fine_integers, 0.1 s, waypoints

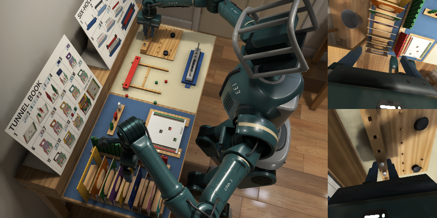R 565 -410 855, 1 1 -100, -100 1 -1, 26. L 384 372 1084, -1 0 -100, 0 -100 0, 110. Base. Camera 223 770 2067, 11 -53 -84, -97 -26 4
56480,-40977,85492,-21970,22263,94,2623,38438,37203,108382,-31413,15,195,11000,0,0,0

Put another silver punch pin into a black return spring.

56465,-40899,85139,-22033,22250,196,2623,38392,37120,108324,-31418,-10,5,11000,54,34,-4
